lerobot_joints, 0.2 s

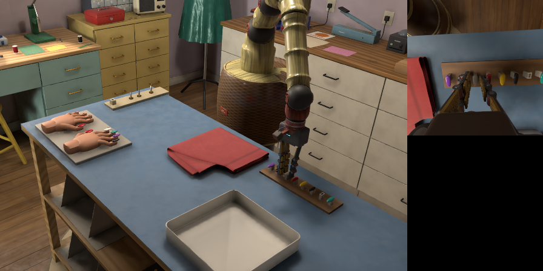R joints -63 45 12 79 1 43 -128, 329 614 845, 1 0 -100, -17 99 0, 24. Torso joints 216. Camera 1233 1491 1661, -47 -74 -49, -85 52 3
{"j1.pos": -62.5, "j2.pos": 45.5, "j3.pos": 11.9, "j4.pos": 79.4, "j5.pos": 1.1, "j6.pos": 42.9, "j7.pos": -128.0, "grip.pos": 18, "t1.pos": 215.7}

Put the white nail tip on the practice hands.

{"j1.pos": -62.4, "j2.pos": 45.6, "j3.pos": 11.8, "j4.pos": 79.2, "j5.pos": 1.6, "j6.pos": 43.3, "j7.pos": -128.5, "grip.pos": 7, "t1.pos": 215.7}
